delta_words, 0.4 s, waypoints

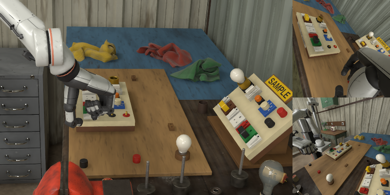R -126 629 1201, 2 100 1, 69 -2 72, 18, tips 24 39 155, 24 94 157, 9 62 105, -14 57 94, -30 56 84. Base. Camera 755, 2 41 91, 100 -6 0

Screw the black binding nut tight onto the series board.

R left 6 down 12 near 43 tipnear 1 ccw 7 tipleft 1t500501500i500500500m500500500r500500500l500500500 B500500500
